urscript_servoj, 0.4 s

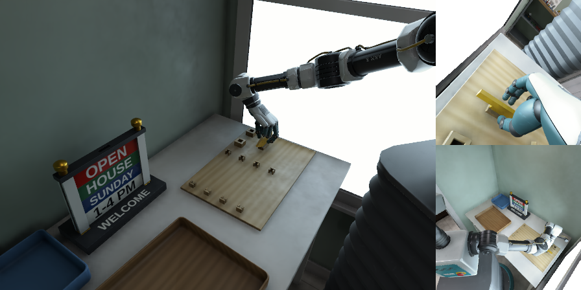R joints -1 58 53 75 -106 -164, 143 -622 53, 0 1 -100, -65 76 0, 28, tips 15 25 124, 24 69 125, 6 67 125, -10 40 66, -22 39 60. Torso joints 456. Base. Camera 593 248 698, -24 -78 -58, -96 27 3
servoj([-0.0152, 1.0178, 0.9198, 1.3058, -1.8560, -2.8563])
rq_move(181)
set_thumb([0.015, 0.025, 0.124])
set_index([0.024, 0.069, 0.125])
set_middle([0.006, 0.067, 0.125])
set_ring([-0.010, 0.040, 0.066])
set_little([-0.022, 0.039, 0.060])
set_torso([0.456])
set_base([0.000, 0.000, 0.0000])

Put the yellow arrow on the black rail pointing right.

servoj([-0.0134, 1.0168, 0.9183, 1.3031, -1.8559, -2.8574])
rq_move(209)
set_thumb([0.015, 0.031, 0.124])
set_index([0.023, 0.063, 0.125])
set_middle([0.006, 0.060, 0.125])
set_ring([-0.010, 0.040, 0.065])
set_little([-0.021, 0.039, 0.059])
set_base([0.000, 0.000, -0.0002])
